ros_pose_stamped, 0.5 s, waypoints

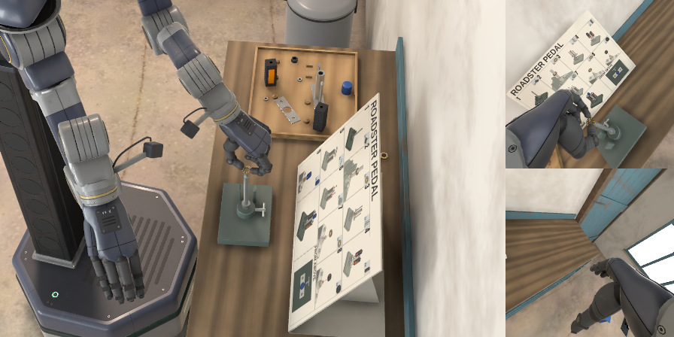R 341 -501 312, 0 0 -100, 57 -82 0, 96, tips 15 -12 123, 21 106 124, 4 106 125, -13 107 122, -28 104 102. L 459 -147 165, -1 -4 -100, -99 16 1, 6, tips 18 -31 107, 18 -60 109, 6 -45 63, -10 -43 57, -22 -41 51. Base. Camera 715 -1166 1524, -14 60 -79, 97 25 1
right_pose: {position: {x: 0.3414, y: -0.5006, z: 0.3121}, orientation: {x: -0.953, y: -0.302, z: 0.001, w: 0.002}}
right_gripper: {position: 0.0960}
right_thumb: {thumb_x: 0.0150, thumb_y: -0.0120, thumb_z: 0.1231}
right_index: {index_x: 0.0211, index_y: 0.1056, index_z: 0.1242}
right_middle: {middle_x: 0.0040, middle_y: 0.1062, middle_z: 0.1253}
right_ring: {ring_x: -0.0125, ring_y: 0.1067, ring_z: 0.1216}
right_little: {little_x: -0.0281, little_y: 0.1044, little_z: 0.1022}
left_pose: {position: {x: 0.4590, y: -0.1470, z: 0.1645}, orientation: {x: 0.648, y: -0.761, z: 0.010, w: 0.018}}
left_gripper: {position: 0.0063}
left_thumb: {thumb_x: 0.0175, thumb_y: -0.0315, thumb_z: 0.1069}
left_index: {index_x: 0.0179, index_y: -0.0604, index_z: 0.1087}
left_middle: {middle_x: 0.0062, middle_y: -0.0450, middle_z: 0.0633}
left_ring: {ring_x: -0.0101, ring_y: -0.0432, ring_z: 0.0565}
left_little: {little_x: -0.0223, little_y: -0.0413, little_z: 0.0514}
base: {forward: 0.0000, left: 0.0000, turn_left: 0.000}

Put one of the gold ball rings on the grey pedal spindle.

right_pose: {position: {x: 0.3414, y: -0.5007, z: 0.3120}, orientation: {x: -0.953, y: -0.302, z: 0.001, w: 0.002}}
left_pose: {position: {x: 0.4576, y: -0.1484, z: 0.1581}, orientation: {x: 0.647, y: -0.761, z: 0.024, w: 0.040}}
left_gripper: {position: 0.0000}
left_thumb: {thumb_x: 0.0174, thumb_y: -0.0355, thumb_z: 0.1040}
left_index: {index_x: 0.0190, index_y: -0.0543, index_z: 0.1057}
left_middle: {middle_x: 0.0062, middle_y: -0.0450, middle_z: 0.0634}
left_ring: {ring_x: -0.0102, ring_y: -0.0433, ring_z: 0.0565}
left_little: {little_x: -0.0220, little_y: -0.0413, little_z: 0.0514}
base: {forward: 0.0001, left: 0.0000, turn_left: 0.000}
